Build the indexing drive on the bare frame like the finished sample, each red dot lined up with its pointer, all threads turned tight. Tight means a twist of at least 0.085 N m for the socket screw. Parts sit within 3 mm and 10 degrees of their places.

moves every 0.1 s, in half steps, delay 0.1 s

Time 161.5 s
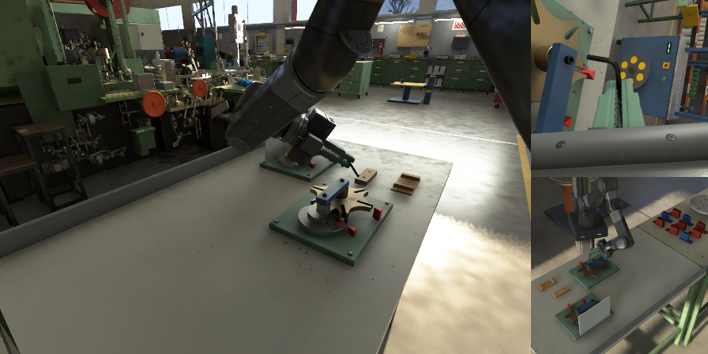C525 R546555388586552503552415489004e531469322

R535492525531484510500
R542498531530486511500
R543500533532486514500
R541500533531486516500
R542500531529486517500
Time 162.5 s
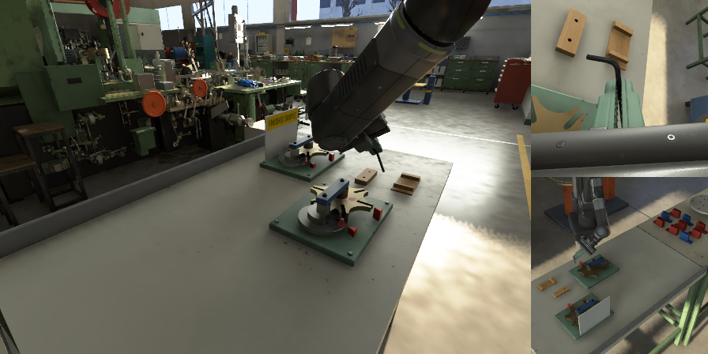C525 R566555404563561548578447466004e551455316

R542500529520494529500
R544500529519494531500
R544502531517496533500
R542500529517498533500
R542500529515498532500
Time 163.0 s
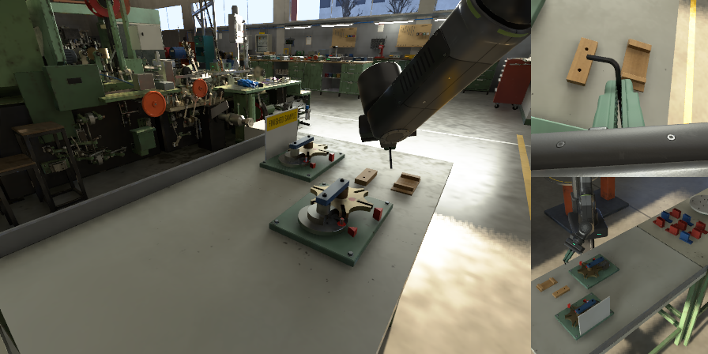C525 R579556414540568562591482462004e567451315

R545500527512498534500
R544498529510498535500
R544498529510498535500
R544500529507498537500
R547504528503498538500
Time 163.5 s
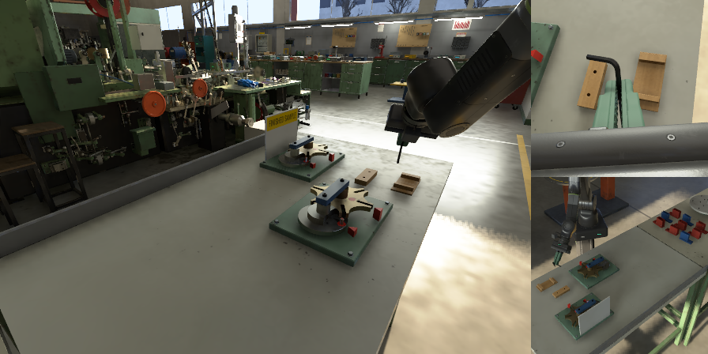C525 R591556422516571569592515463004e582451317

R543508527499496537500
R537510526497494536500
R534512523493494535500
R531516518490494533500
R525520514488492532500
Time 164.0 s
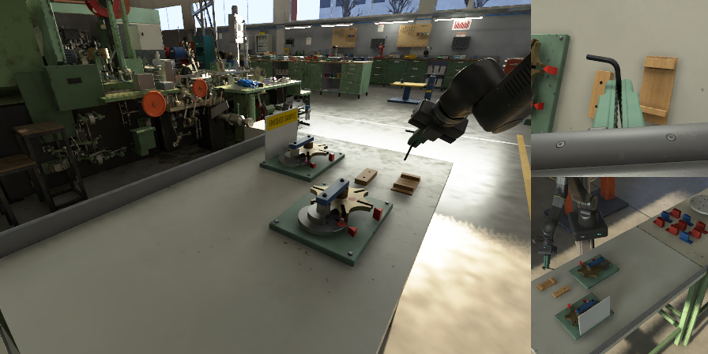C525 R600560428491574566584541465004e594455321

R522524512487492530500
R518530509483492527500
R515532506478490523500
R512536503476490521500
R508540500474490521500
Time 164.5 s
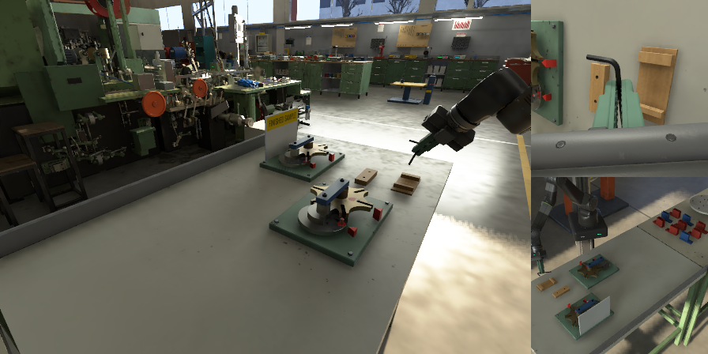C525 R605568432467579552575555463004e607465330

R503544495471490518500
R502546492470490513500
R500544492471490509500
R498540491473492508500
R498532493478494505500
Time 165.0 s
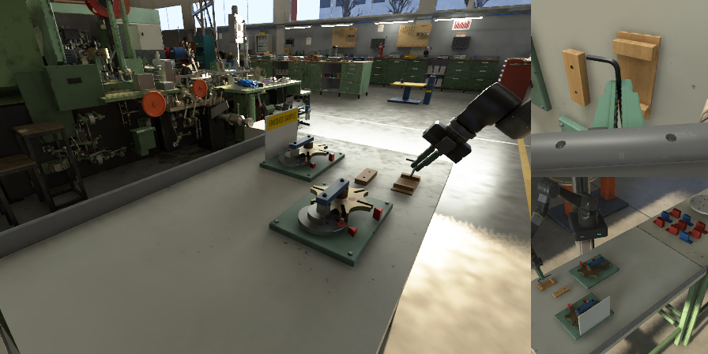C525 R606580431453584526571554455004e615479340

R499526494483494502500
R499520494489496502500
R499516496
R499512498498500500500
R499512498
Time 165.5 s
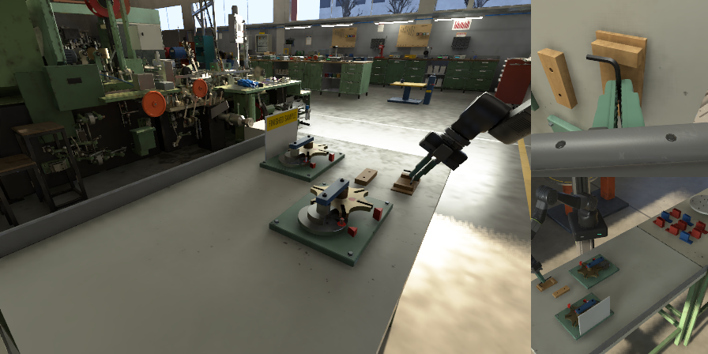C525 R606587430451586515572550451004e617488345

hold
R499500498
hold
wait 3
R499496496
hold
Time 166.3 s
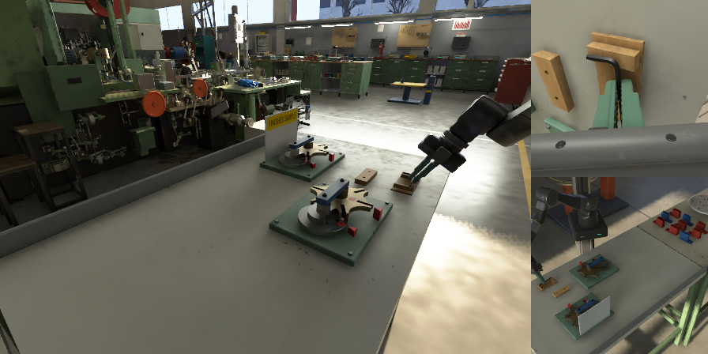C525 R606588430451586515572550451004e617489346

hold
hold
R499498498500500500510
R499498498500500500509
hold
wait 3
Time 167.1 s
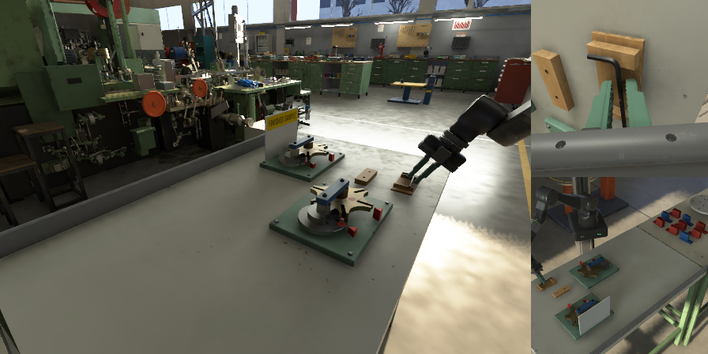C525 R606588430451586515572549451013e617489346

R500496498
R505488497
R510478494500500500540
R514458487500500500540
R515440479500500500540
R508424469500500500540
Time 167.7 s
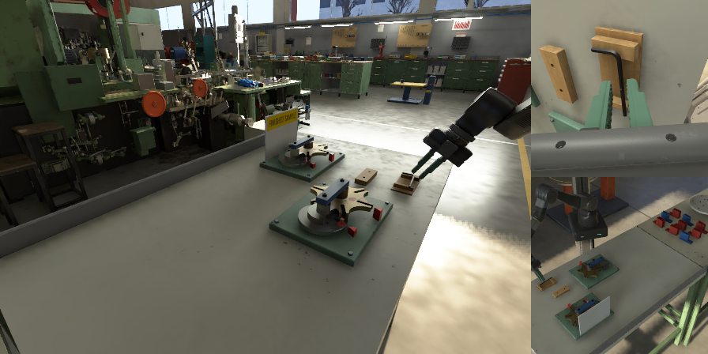C525 R609582428451586515572549451026e618486344

R498422465500500500540
R494430468500500500525
R494446474
R496464483
R497478489
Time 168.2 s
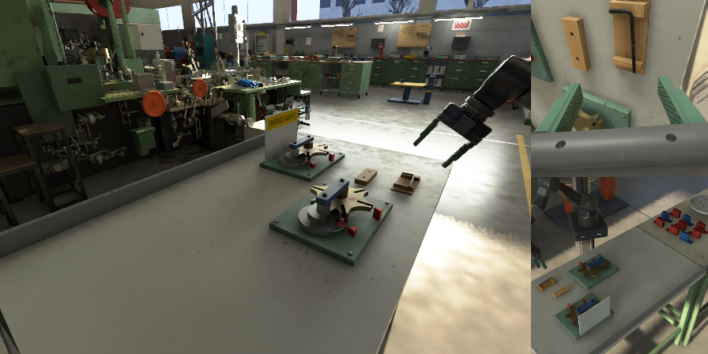C525 R608564421451586515572549451080e615472333

R498488493
hold
hold
hold
hold
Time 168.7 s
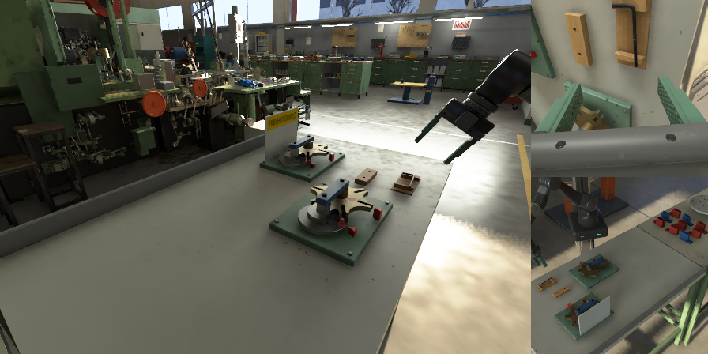C525 R608563420451586514572549451080e615471333

hold
hold
hold
hold
hold
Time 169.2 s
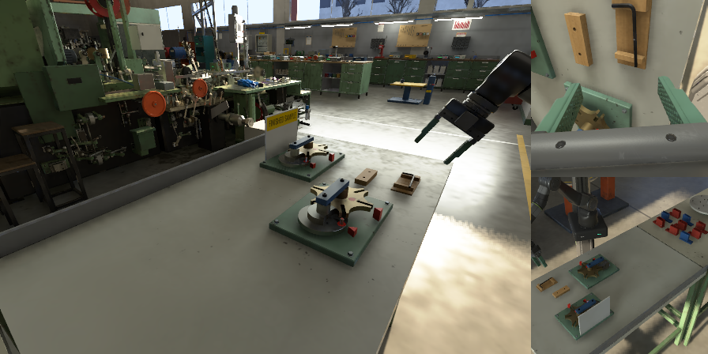C525 R608563420451586514572549451080e615471333

done
